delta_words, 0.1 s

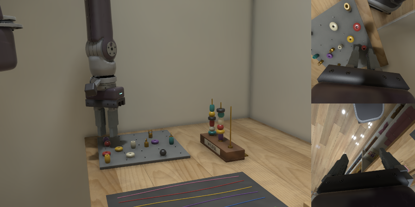R -232 69 127, 0 100 0, 49 0 87, 94. L -142 238 754, 0 100 -1, -93 0 37, 26. Base. Camera 291, -1 21 98, 100 4 0

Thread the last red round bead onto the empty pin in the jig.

R right 0 L left 3 down 2 away 1 ccw 2
